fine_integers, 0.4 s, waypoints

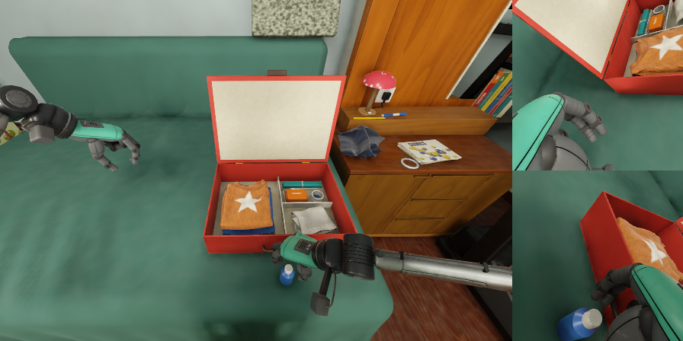R 417 -89 77, 1 0 -100, 62 78 0, 52, tips 15 14 124, 24 80 125, 6 81 125, -10 40 66, -21 39 60. L 619 360 269, 1 0 -100, -69 73 -1, 34, tips 15 -23 125, 24 -71 125, 7 -72 126, -10 -40 66, -22 -39 59. Base. Head 0 27. Camera 207 0 622, 73 0 -68, 0 -100 0
41748,-8903,7696,10356,29608,23,5152,1481,1408,12432,2359,8031,12517,625,8089,12513,-966,3969,6617,-2127,3921,5994,61910,35967,26894,-11589,29085,-20,3363,1463,-2286,12456,2386,-7124,12519,658,-7173,12553,-1016,-4041,6567,-2164,-3901,5908,0,0,0,-9,4788

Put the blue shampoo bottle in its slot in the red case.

41737,-8866,5430,10353,29600,41,5187,1486,1363,12418,2362,8010,12515,631,8148,12507,-970,3962,6608,-2099,3985,5971,61912,35965,26890,-11589,29087,-21,3368,1476,-2263,12458,2382,-7117,12518,655,-7168,12548,-1030,-4053,6479,-2141,-3903,5920,-6,25,2,-9,4791
